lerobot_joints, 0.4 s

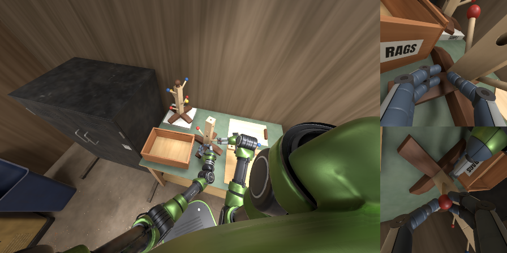R joints 40 -16 127 7 -75 -113, 426 -372 158, 61 38 -70, -10 91 41, 12, tips 0 -14 144, 12 15 146, -12 14 146. L joints -66 16 53 -125 -32 -103, 467 -272 63, 91 -10 -40, 10 -89 45, 10, tips 0 14 145, 12 -13 147, -12 -13 147. Torso joints 665. Camera 96 -27 883, 56 -22 -80, -36 -93 0
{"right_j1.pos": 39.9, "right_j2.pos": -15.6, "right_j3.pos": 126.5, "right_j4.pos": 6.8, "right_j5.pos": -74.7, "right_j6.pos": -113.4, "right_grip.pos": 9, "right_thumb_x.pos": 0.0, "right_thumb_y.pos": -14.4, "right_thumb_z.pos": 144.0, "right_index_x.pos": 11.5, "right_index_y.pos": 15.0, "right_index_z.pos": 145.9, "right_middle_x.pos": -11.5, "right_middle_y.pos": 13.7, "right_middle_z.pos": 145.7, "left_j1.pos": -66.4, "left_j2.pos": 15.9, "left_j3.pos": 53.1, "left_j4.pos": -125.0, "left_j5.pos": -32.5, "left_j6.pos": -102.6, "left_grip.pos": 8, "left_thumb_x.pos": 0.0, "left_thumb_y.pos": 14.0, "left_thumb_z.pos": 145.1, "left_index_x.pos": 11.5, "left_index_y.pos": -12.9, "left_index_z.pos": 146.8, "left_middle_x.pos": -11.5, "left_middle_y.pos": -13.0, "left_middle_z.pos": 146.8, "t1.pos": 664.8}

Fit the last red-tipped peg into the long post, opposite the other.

{"right_j1.pos": 40.1, "right_j2.pos": -15.5, "right_j3.pos": 126.7, "right_j4.pos": 6.9, "right_j5.pos": -75.3, "right_j6.pos": -113.6, "right_grip.pos": 10, "right_thumb_x.pos": 0.0, "right_thumb_y.pos": -15.8, "right_thumb_z.pos": 144.1, "right_index_x.pos": 11.5, "right_index_y.pos": 16.0, "right_index_z.pos": 145.7, "right_middle_x.pos": -11.5, "right_middle_y.pos": 14.7, "right_middle_z.pos": 145.7, "left_j1.pos": -66.5, "left_j2.pos": 16.0, "left_j3.pos": 51.7, "left_j4.pos": -126.4, "left_j5.pos": -33.2, "left_j6.pos": -100.3, "left_grip.pos": 13, "left_thumb_x.pos": 0.0, "left_thumb_y.pos": 14.2, "left_thumb_z.pos": 145.2, "left_index_x.pos": 11.5, "left_index_y.pos": -12.8, "left_index_z.pos": 146.2, "left_middle_x.pos": -11.5, "left_middle_y.pos": -26.6, "left_middle_z.pos": 150.2, "t1.pos": 663.6}
